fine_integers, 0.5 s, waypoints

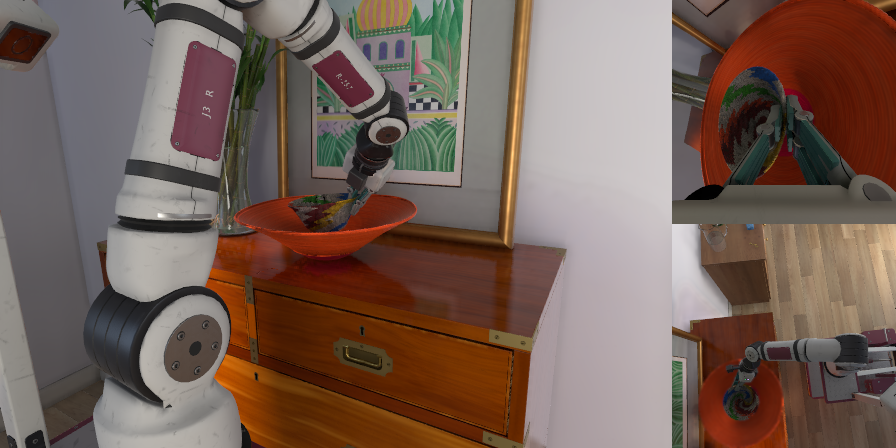R 827 63 126, 49 52 -70, 14 -84 -53, 5. Camera 25 -390 306, 82 52 -24, 53 -85 -3
82664,6322,12575,-24657,145,-7126,534

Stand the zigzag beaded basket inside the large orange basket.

83029,6693,7423,-24626,165,-7119,34
